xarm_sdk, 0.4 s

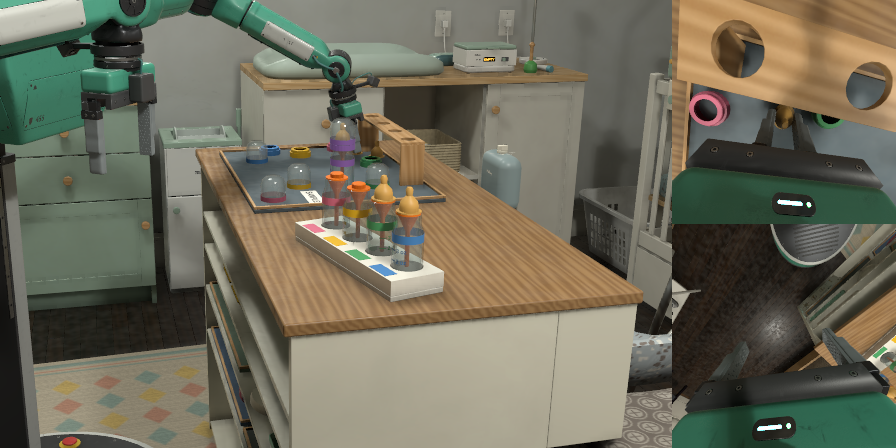R 421 -270 1097, 0 0 -100, 0 100 0, 110. L 380 819 883, 18 15 -97, 63 -78 -1, 25. Base. Camera 1116 -1316 1385, -33 90 -30, 94 35 1
right.set_servo_cartesian([421.3, -269.8, 1097.1, -180.0, -0.1, 180.0])
right.set_gripper_position(850)
left.set_servo_cartesian([379.7, 818.6, 883.3, -179.6, -13.7, 39.0])
left.set_gripper_position(193)
base.move(0.0, 0.0, 0.0)

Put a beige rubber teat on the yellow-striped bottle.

right.set_servo_cartesian([421.0, -270.0, 1097.1, -180.0, -0.1, 180.0])
left.set_servo_cartesian([384.4, 796.5, 973.2, -179.7, -13.8, 38.4])
left.set_gripper_position(181)
